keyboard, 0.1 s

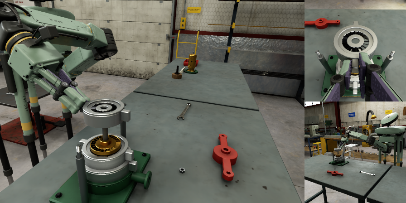R -153 163 389, 73 64 -24, -31 0 -95, 11. Base. Camera 359, 2 38 92, 100 -4 0

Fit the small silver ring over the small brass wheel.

> a1 f11 x11
